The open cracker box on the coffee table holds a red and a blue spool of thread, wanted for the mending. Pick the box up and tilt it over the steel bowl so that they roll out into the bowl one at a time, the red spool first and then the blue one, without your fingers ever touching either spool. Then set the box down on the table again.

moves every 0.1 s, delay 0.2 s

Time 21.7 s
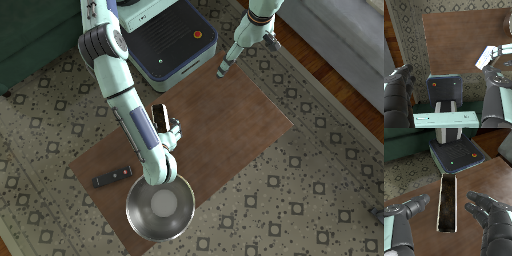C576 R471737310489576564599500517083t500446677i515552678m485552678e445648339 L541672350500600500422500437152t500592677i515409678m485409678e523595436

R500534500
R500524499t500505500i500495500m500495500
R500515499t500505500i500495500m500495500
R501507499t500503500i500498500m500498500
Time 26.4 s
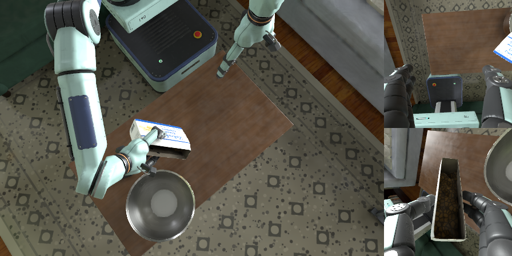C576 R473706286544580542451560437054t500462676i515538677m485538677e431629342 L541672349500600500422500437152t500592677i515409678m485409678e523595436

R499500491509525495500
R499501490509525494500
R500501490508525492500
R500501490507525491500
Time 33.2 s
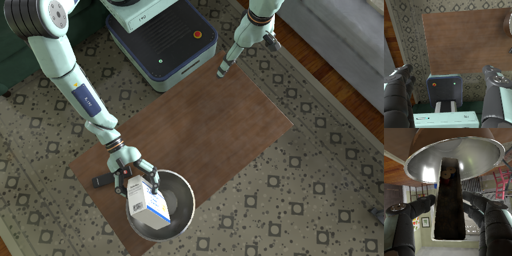C576 R459726250547536419588483544054t500462676i515538677m485538677e416624345 L541672350500600500422500437152t500592677i515409678m485409678e523595436

R500492506488496498500
R500494503491498498500
R501497502494499498500
R500499501
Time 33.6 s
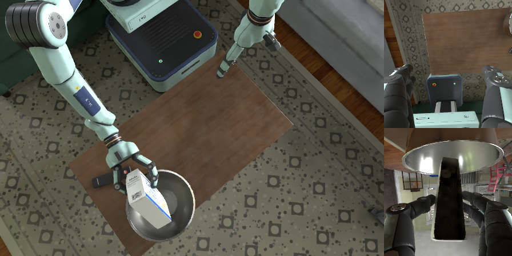C576 R459724253553519417585490552054t500462676i515538677m485538677e412630342 L541672349500600500422500437152t500592677i515409678m485409678e523595436

hold
R500500500
hold
hold
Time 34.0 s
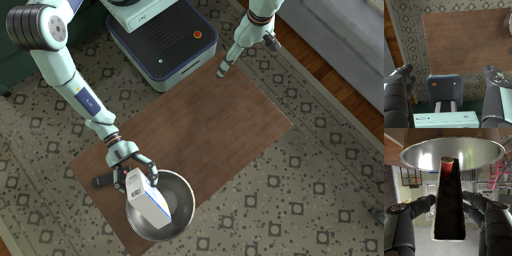C576 R459723253553516417584490553054t500462676i515538677m485538677e412631342 L541672350500600500422500437152t500592677i515409678m485409678e523595436

hold
Rt500525493m500478494
hold
hold
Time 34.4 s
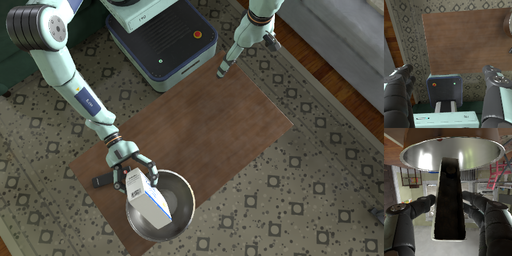C576 R459723253554516417584490553054t500462676i515538677m485538677e412631342 L541672349500600500422500437152t500592677i515409678m485409678e523595436

hold
hold
hold
hold
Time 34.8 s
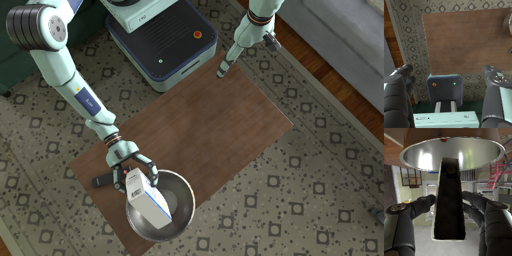C576 R459723253554516417584490553054t500462676i515538677m485538677e412631342 L541672349500600500422500437152t500592677i515409678m485409678e523595436

hold
hold
hold
hold
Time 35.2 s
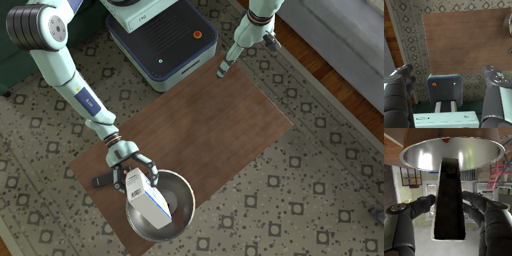C576 R459723253554516417584490553054t500462676i515538677m485538677e412631342 L541672349500600500422500437152t500592677i515409678m485409678e523595436

hold
R499501501498500498500
R498501502496501496500
R497502502493501492500
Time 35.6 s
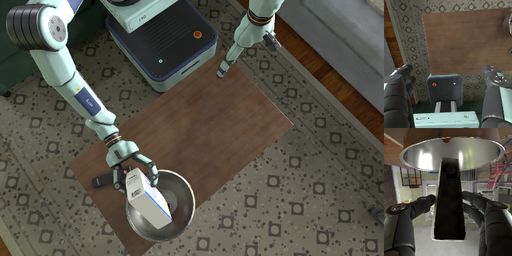C576 R459723253554515417584490553054t500462676i515538677m485538677e412632342 L541672350500600500422500437152t500592677i515409678m485409678e523595436

R496501503489501489500
R495502503486501487500
R497504504485501487500
R497505503486500489500
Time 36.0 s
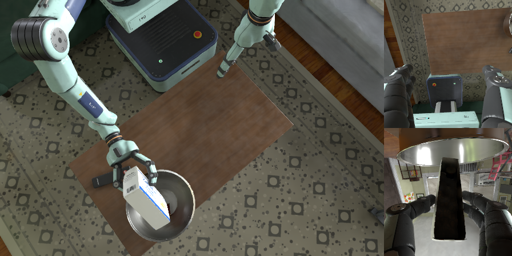C576 R458723254553500415584486553054t500462676i515538677m485538677e409639340 L541672349500600500422500437152t500592677i515409678m485409678e523595436

R498505502487500492500
R499503501490500494500
R500502501494500496500
R499500501497500498500
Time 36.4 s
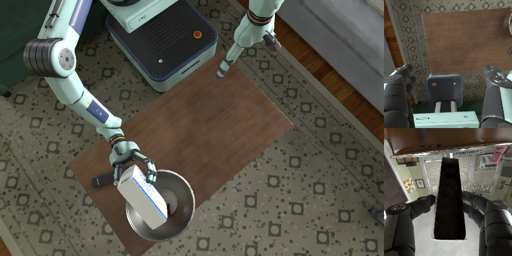C576 R457724255551477417582485555054t500462676i515538677m485538677e407656337 L541672349500600500422500437152t500592677i515409678m485409678e523595436

R500500501
hold
hold
hold
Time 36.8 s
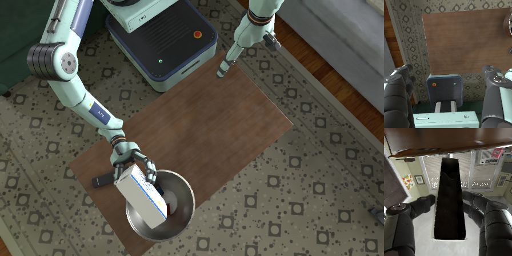C576 R456724256551473418582485556054t500462676i515538677m485538677e406660337 L541672349500600500422500437152t500592677i515409678m485409678e523595436

hold
hold
hold
hold
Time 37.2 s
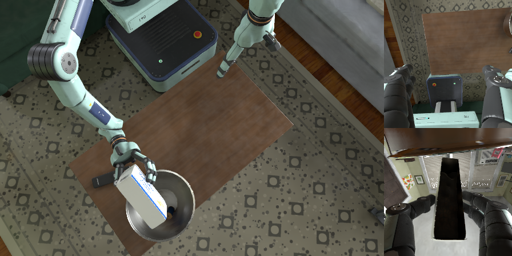C576 R456724256551473418582485556054t500462676i515538677m485538677e406660337 L541672349500600500422500437152t500592677i515409678m485409678e523595436

hold
hold
R500495500499500501500
R500488500498500503500
R500480499495498509500
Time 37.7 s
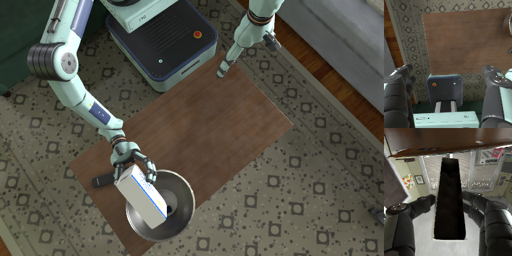C576 R456724256551473418582485556054t500462676i515538677m485538677e406660337 L541672349500600500422500437152t500592677i515409678m485409678e523595436

R500476499491496516500
R499476500486494522500
R499481501484491526500
R498486502482489527500
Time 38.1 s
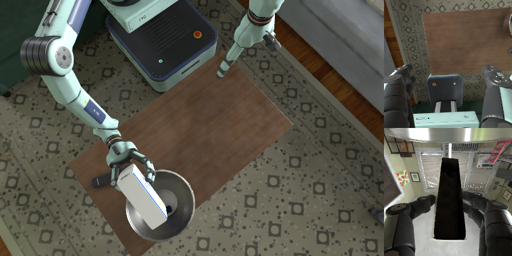C576 R457716255556474422581499558054t500462676i515538677m485538677e405652338 L541672349500600500422500437152t500592677i515409678m485409678e523595436

R499490504481488526500
R500494506481486525500
R501496508481485524500
R500498510480483522500
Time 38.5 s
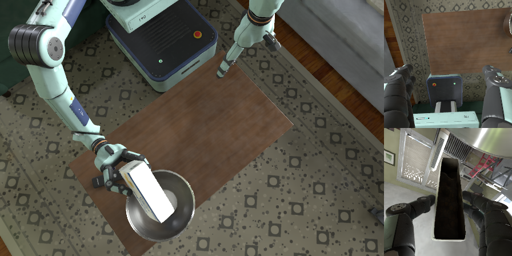C576 R457710257578483440560549564054t500462676i515538677m485538677e403643340 L541672349500600500422500437152t500592677i515409678m485409678e523595436

R501499512480482521500
R501500513479481520500
R503499514478480518500
R503500516478479516500
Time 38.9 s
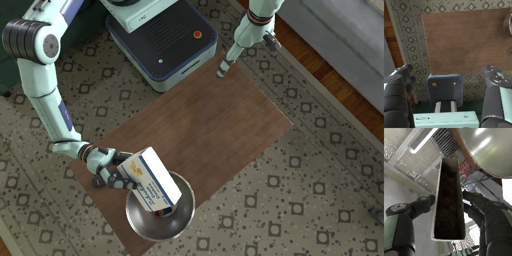C576 R457709262592496461528577557054t500462676i515538677m485538677e402642340 L541672349500600500422500437152t500592677i515409678m485409678e523595436

R503499517478479514500
R504498518478478512500
R504499518477476511500
R505499519477475509500
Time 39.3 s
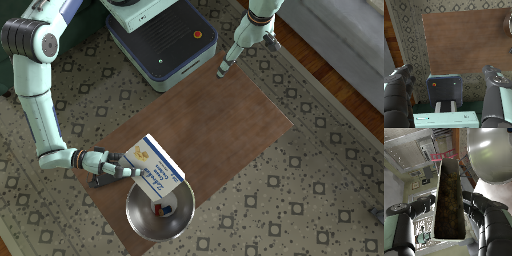C576 R459709269599512488493595531054t500462676i515538677m485538677e402641341 L541672349500600500422500437152t500592677i515409678m485409678e523595436

R505499519477475507500
R506499518478475505500
R506499518478474503500
R506499518478474501500
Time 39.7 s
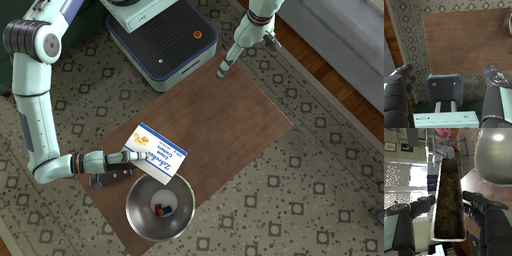C576 R460709278595527516474596492054t500462676i515538677m485538677e403642340 L541672350500600500422500437152t500592677i515409678m485409678e523595436

R506499518478473500500
R506499518479473498500
R507499518479472497500
R506500518480472495500
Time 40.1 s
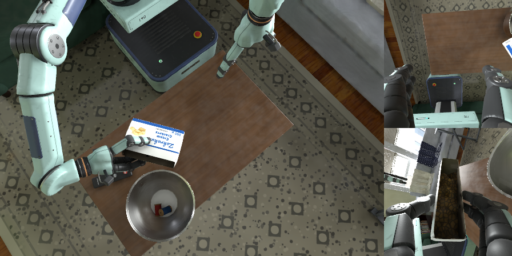C576 R461709286583540538481586452054t500462676i515538677m485538677e406644339 L541672350500600500422500437152t500592677i515409678m485409678e523595436

R507501517481472494500
R506502517482472492500
R507502517483471491500
R506504517484471490500
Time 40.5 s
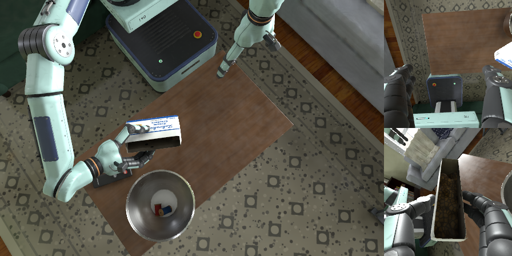C576 R463709294565552556514564424054t500462676i515538677m485538677e412644338 L541672349500600500422500437152t500592677i515409678m485409678e523595436

R506506517485470489500
R506507517486470488500
R506507517488470487500
R506509517489470486500
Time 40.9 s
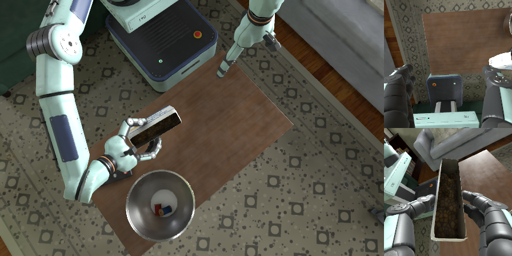C576 R465711301547558567555540427054t500462676i515538677m485538677e417644337 L541672349500600500422500437152t500592677i515409678m485409678e523595436

R506512516490471486500
R505518517491470485500
R505525518493471485500
R504539517496478489500
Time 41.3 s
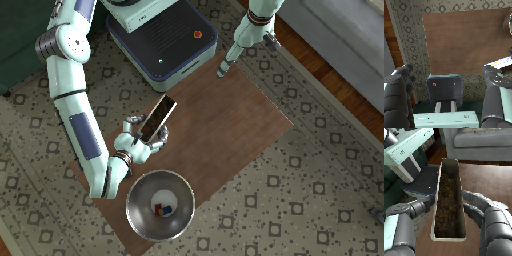C576 R466715307531562572584518449054t500462676i515537677m485538677e421645337 L541672350500600500422500437152t500592677i515409678m485409678e523595436

R503551514498486493500
R501556508499493496500
R501553503
R500544500
